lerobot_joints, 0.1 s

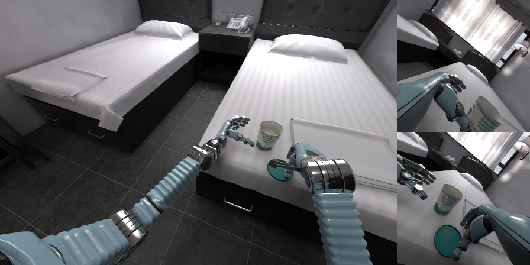R joints 44 20 -8 114 -2 -85 34, 675 -143 69, 0 5 -100, 99 -16 -1, 70, tips 16 46 128, 25 132 127, 7 132 127, -11 133 123, -28 135 106. L joints 43 15 -9 85 27 -16 70, 768 24 89, 31 -93 -21, -95 -32 0, 108, tips 16 -24 127, 25 -155 128, 6 -155 128, -11 -156 123, -28 -155 103. Torso joints 81. Camera 265 31 543, 65 27 -71, 38 -92 0
{"right_j1.pos": 43.9, "right_j2.pos": 19.6, "right_j3.pos": -8.5, "right_j4.pos": 113.8, "right_j5.pos": -1.9, "right_j6.pos": -84.8, "right_j7.pos": 33.5, "right_grip.pos": 65, "right_thumb_x.pos": 16.1, "right_thumb_y.pos": 45.6, "right_thumb_z.pos": 127.7, "right_index_x.pos": 24.7, "right_index_y.pos": 131.7, "right_index_z.pos": 127.2, "right_middle_x.pos": 6.7, "right_middle_y.pos": 132.1, "right_middle_z.pos": 127.2, "right_ring_x.pos": -11.0, "right_ring_y.pos": 132.7, "right_ring_z.pos": 122.6, "right_little_x.pos": -27.7, "right_little_y.pos": 135.4, "right_little_z.pos": 106.2, "left_j1.pos": 42.7, "left_j2.pos": 14.9, "left_j3.pos": -9.1, "left_j4.pos": 85.1, "left_j5.pos": 26.7, "left_j6.pos": -16.0, "left_j7.pos": 69.6, "left_grip.pos": 100, "left_thumb_x.pos": 15.9, "left_thumb_y.pos": -24.0, "left_thumb_z.pos": 127.3, "left_index_x.pos": 25.0, "left_index_y.pos": -154.9, "left_index_z.pos": 127.7, "left_middle_x.pos": 6.4, "left_middle_y.pos": -155.4, "left_middle_z.pos": 127.6, "left_ring_x.pos": -11.5, "left_ring_y.pos": -156.3, "left_ring_z.pos": 122.9, "left_little_x.pos": -27.8, "left_little_y.pos": -155.3, "left_little_z.pos": 103.2, "t1.pos": 81.0}

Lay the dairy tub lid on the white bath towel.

{"right_j1.pos": 44.0, "right_j2.pos": 19.6, "right_j3.pos": -8.5, "right_j4.pos": 113.7, "right_j5.pos": -1.9, "right_j6.pos": -84.8, "right_j7.pos": 33.5, "right_grip.pos": 64, "right_thumb_x.pos": 16.1, "right_thumb_y.pos": 45.9, "right_thumb_z.pos": 128.1, "right_index_x.pos": 24.8, "right_index_y.pos": 131.8, "right_index_z.pos": 127.1, "right_middle_x.pos": 6.7, "right_middle_y.pos": 132.2, "right_middle_z.pos": 127.2, "right_ring_x.pos": -10.9, "right_ring_y.pos": 132.3, "right_ring_z.pos": 122.5, "right_little_x.pos": -27.6, "right_little_y.pos": 135.2, "right_little_z.pos": 106.2, "left_j1.pos": 40.7, "left_j2.pos": 19.1, "left_j3.pos": -8.6, "left_j4.pos": 90.1, "left_j5.pos": 29.7, "left_j6.pos": -18.2, "left_j7.pos": 70.6, "left_grip.pos": 100, "left_thumb_x.pos": 15.9, "left_thumb_y.pos": -22.4, "left_thumb_z.pos": 126.9, "left_index_x.pos": 24.9, "left_index_y.pos": -155.6, "left_index_z.pos": 127.5, "left_middle_x.pos": 6.4, "left_middle_y.pos": -155.6, "left_middle_z.pos": 127.5, "left_ring_x.pos": -11.4, "left_ring_y.pos": -156.3, "left_ring_z.pos": 122.9, "left_little_x.pos": -27.1, "left_little_y.pos": -154.4, "left_little_z.pos": 104.1, "t1.pos": 81.1}
